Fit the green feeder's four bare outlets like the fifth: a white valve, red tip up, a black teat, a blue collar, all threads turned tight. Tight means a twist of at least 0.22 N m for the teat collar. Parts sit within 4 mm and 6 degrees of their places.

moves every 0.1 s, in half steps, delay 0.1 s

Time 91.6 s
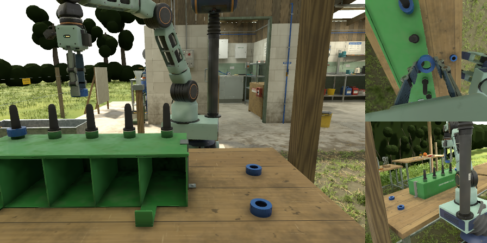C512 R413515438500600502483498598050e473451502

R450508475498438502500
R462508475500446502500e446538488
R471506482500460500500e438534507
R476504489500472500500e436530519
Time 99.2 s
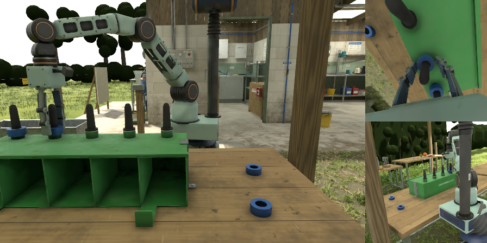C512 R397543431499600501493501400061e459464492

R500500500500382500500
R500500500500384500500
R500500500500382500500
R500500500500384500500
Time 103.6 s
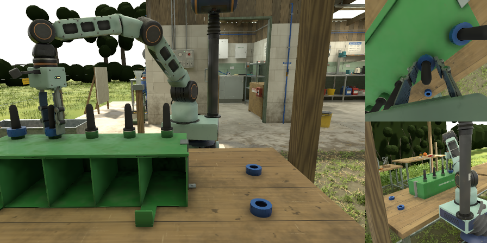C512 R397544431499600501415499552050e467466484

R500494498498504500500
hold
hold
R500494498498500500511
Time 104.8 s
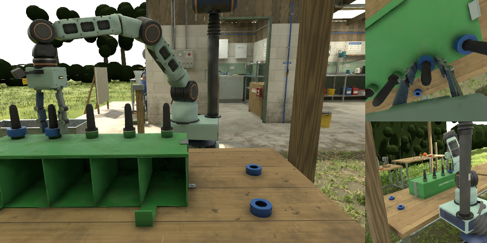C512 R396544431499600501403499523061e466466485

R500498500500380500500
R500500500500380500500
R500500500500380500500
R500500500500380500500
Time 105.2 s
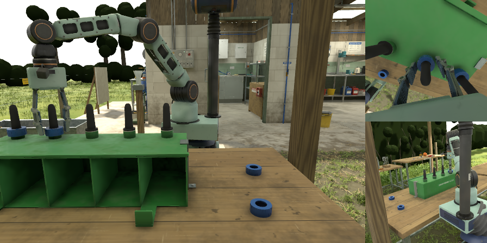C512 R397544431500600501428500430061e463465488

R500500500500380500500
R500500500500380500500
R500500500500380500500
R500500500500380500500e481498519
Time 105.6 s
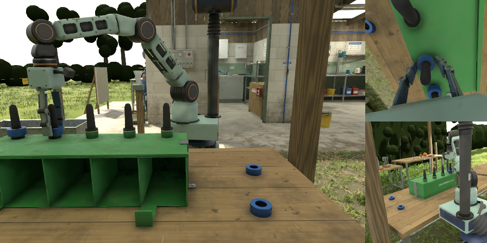C512 R396544431500600501511501401061e460464491

R500500500500382500500
R500500500500390500479
R500500500500430500500
R500500500
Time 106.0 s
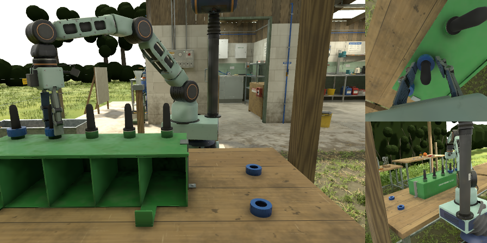C512 R396544431500600501576501435060e456464495

hold
hold
hold
R500498500500508500500
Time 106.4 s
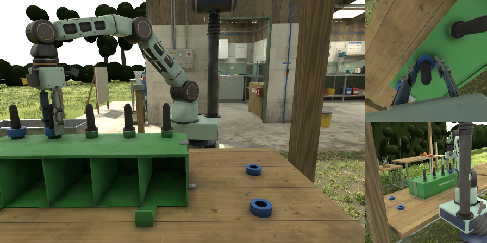C512 R396544431500600501583501444050e455464495

R500492500500550500500
R500486500500596500500
R500484500500616500500
R502484498500620500500
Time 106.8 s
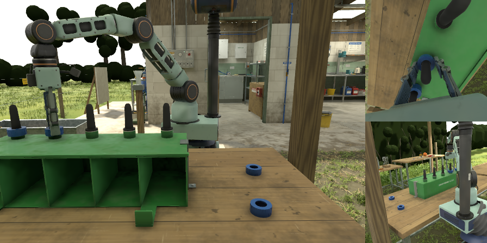C512 R396544431500600501558501418050e457464494

R502484498500618500500
R502484498500618502500
R502484498500620502500
R502484498500620502500
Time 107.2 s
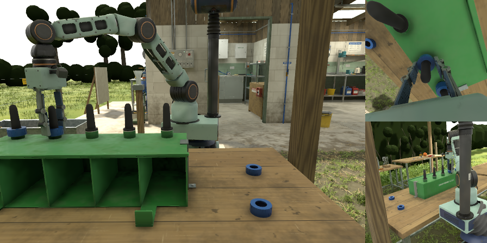C512 R396544431500600501472501404050e460464491

R502488498498622500500
R500492498498626500500
R500494498500626500500
R498498500500626500500
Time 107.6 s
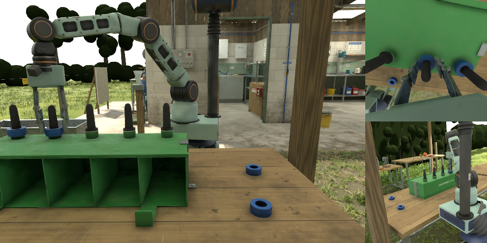C512 R397543431500600501405500469050e464465487

R500500498500628500500
R500500502502616500500e508506489
R500502502502576500500
R500502502500532500500
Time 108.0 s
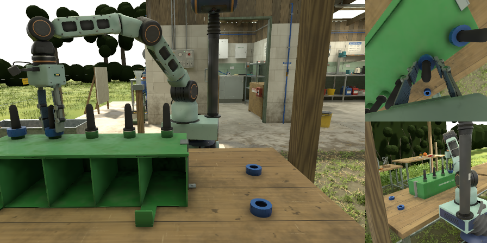C512 R396542431500600501414499551049e466466484

hold
hold
hold
R500502502500504500517
hold
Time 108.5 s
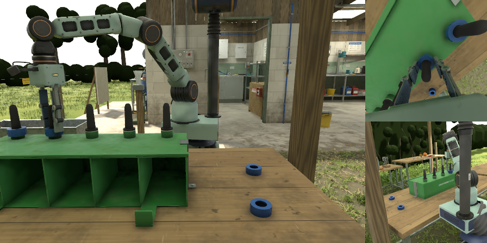C512 R396542431499600501416499555048e466466484

hold
hold
hold
hold
R509496521500476500512
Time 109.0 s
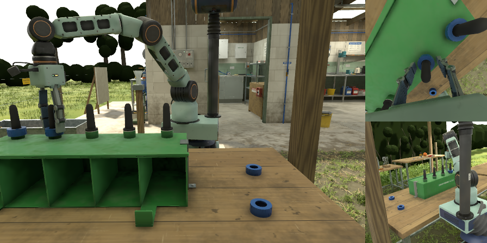C512 R396542431500600501417499556066e466466484

R521492546500448500500
R532490570500424500500
R543496585500404500500
R552506592500392500500
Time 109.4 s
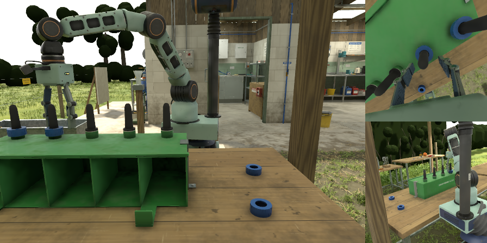C512 R400541439500600501403499525078e470458491

R560518592500386500500
R565534584502386500500
R568544579502384500500
R571550571502384500500
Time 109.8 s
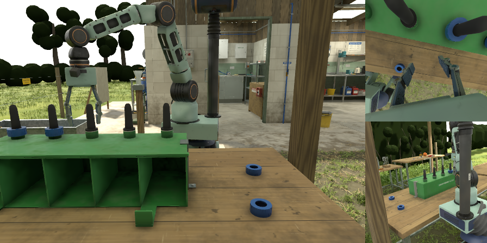C512 R413545459499600500416499446078e479446509

R570556569502384500500
R572560564502384500500
R572560562502388500500
R569556559502394500500
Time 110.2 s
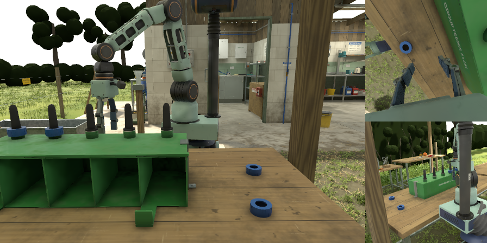C512 R428557474499600500487500401078e486440522

R562550554502402498500
R548540542502422498500
R534528527502444500500
R518514514502470500500
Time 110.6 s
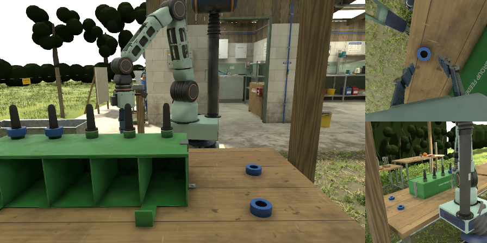C512 R441568485500600500555500417078e490439528

hold
hold
hold
R500522502
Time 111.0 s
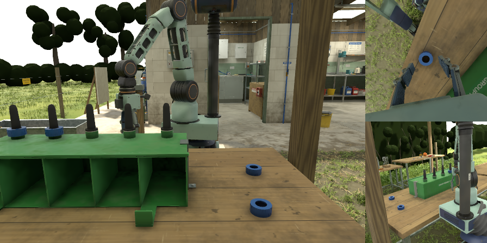C512 R443570486500600501566501425078e490439529

R500542502500500500487
R500548502
R500540500
R500532500
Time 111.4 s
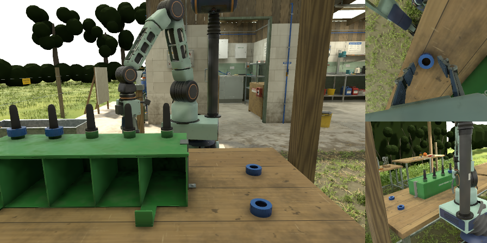C512 R443577487500600501566501425067e487440524

R500520500
R500510500
hold
hold
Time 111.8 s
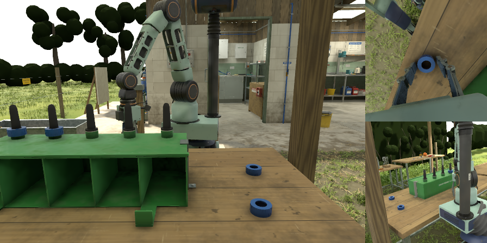C512 R443582487500600501566501425065e484441520

hold
R502500500500500500476
hold
R500500500
hold
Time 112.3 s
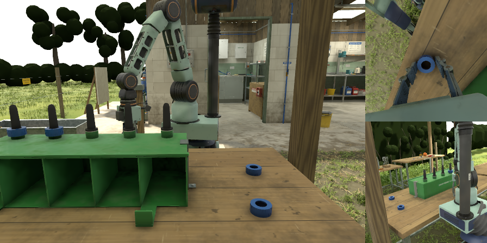C512 R444582487500600501566501425052e484441520

hold
hold
R497490492500488500500
R493472481500466500500
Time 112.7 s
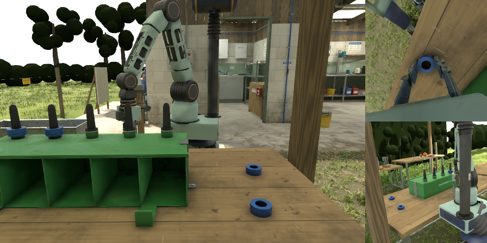C512 R443582487500600501566501425050e484441520

R489450467500438500500
R483430454500414500500
R480418448500400500500
R478410445500390500500
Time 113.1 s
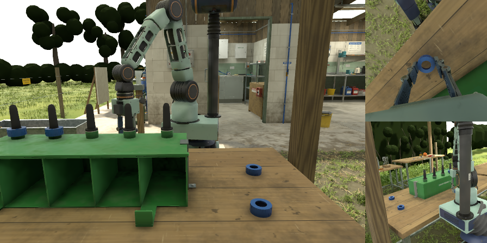C512 R441572480500600501591500458050e486440523

R480408446500388500500
R480408444500386500500
R480408444500388500500
R478406443500386500500
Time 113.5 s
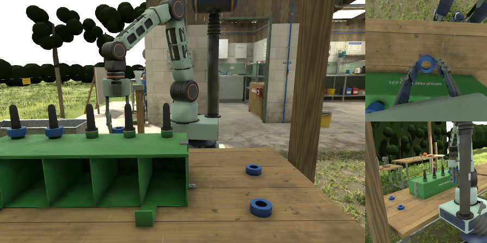C512 R437552468500600501592500539050e488439526

R480410442500386500500
R479410438500386500500
R480414434500388500500
R480420430500388500500
